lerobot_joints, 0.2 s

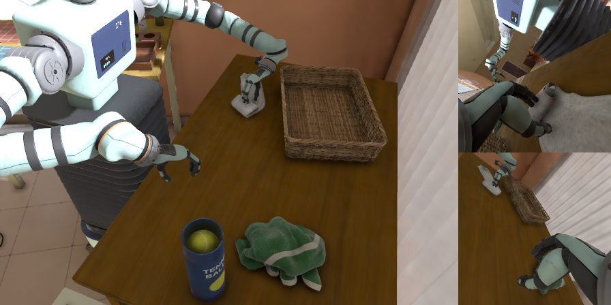R joints 14 94 -8 126 105 -49 12, 431 -299 951, 7 6 -100, 77 64 9, 44, tips 13 11 104, 18 68 105, 4 68 106. L joints 49 57 -46 74 157 -97 -79, 472 230 813, 0 -37 -93, 44 84 -33, 45, tips 13 -11 105, 18 -68 106, 3 -68 105. Torso joints 215. Base. Camera 686 -743 1514, -21 68 -70, 96 29 0
{"right_j1.pos": 13.7, "right_j2.pos": 93.9, "right_j3.pos": -7.7, "right_j4.pos": 125.6, "right_j5.pos": 104.5, "right_j6.pos": -49.5, "right_j7.pos": 12.1, "right_grip.pos": 55, "right_thumb_x.pos": 12.8, "right_thumb_y.pos": 10.9, "right_thumb_z.pos": 104.3, "right_index_x.pos": 17.9, "right_index_y.pos": 68.1, "right_index_z.pos": 105.2, "right_middle_x.pos": 3.9, "right_middle_y.pos": 67.9, "right_middle_z.pos": 105.6, "left_j1.pos": 48.7, "left_j2.pos": 56.7, "left_j3.pos": -46.2, "left_j4.pos": 74.2, "left_j5.pos": 156.8, "left_j6.pos": -97.3, "left_j7.pos": -78.6, "left_grip.pos": 56, "left_thumb_x.pos": 12.9, "left_thumb_y.pos": -10.6, "left_thumb_z.pos": 104.6, "left_index_x.pos": 17.9, "left_index_y.pos": -68.3, "left_index_z.pos": 105.6, "left_middle_x.pos": 3.4, "left_middle_y.pos": -68.1, "left_middle_z.pos": 105.5, "t1.pos": 214.7, "forward.pos": 0.0, "left.pos": 0.0, "turn_left.pos": 0.0}

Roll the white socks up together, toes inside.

{"right_j1.pos": 13.7, "right_j2.pos": 93.9, "right_j3.pos": -7.7, "right_j4.pos": 125.6, "right_j5.pos": 104.5, "right_j6.pos": -49.5, "right_j7.pos": 12.1, "right_grip.pos": 56, "right_thumb_x.pos": 12.8, "right_thumb_y.pos": 11.0, "right_thumb_z.pos": 104.3, "right_index_x.pos": 17.8, "right_index_y.pos": 68.1, "right_index_z.pos": 105.1, "right_middle_x.pos": 3.9, "right_middle_y.pos": 67.9, "right_middle_z.pos": 105.6, "left_j1.pos": 48.8, "left_j2.pos": 56.7, "left_j3.pos": -46.2, "left_j4.pos": 74.2, "left_j5.pos": 156.8, "left_j6.pos": -97.3, "left_j7.pos": -78.6, "left_grip.pos": 59, "left_thumb_x.pos": 12.9, "left_thumb_y.pos": -9.3, "left_thumb_z.pos": 104.8, "left_index_x.pos": 17.7, "left_index_y.pos": -69.8, "left_index_z.pos": 105.2, "left_middle_x.pos": 3.5, "left_middle_y.pos": -69.7, "left_middle_z.pos": 105.3, "t1.pos": 214.7, "forward.pos": 0.0, "left.pos": 0.0, "turn_left.pos": 0.0}
